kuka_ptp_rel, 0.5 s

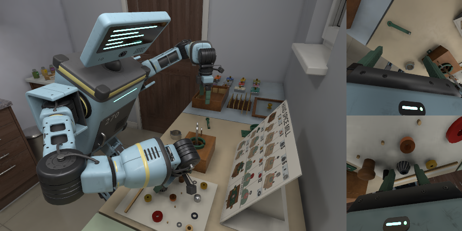R joints 118 43 -96 94 113 -96 64, 451 -215 28, -46 10 -88, -21 -98 0, 51. L joints 151 52 -107 111 110 -91 86, 464 259 182, 0 -1 -100, 50 -87 1, 110. Torso joints 373. Base. Camera 704 -645 577, -37 80 -48, 91 41 -3

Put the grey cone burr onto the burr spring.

R: PTP_REL {A1 -0.24, A2 -0.04, A3 -0.08, A4 -0.08, A5 -0.18, A6 0.18, A7 -0.12}
R: GRIP(25.2)
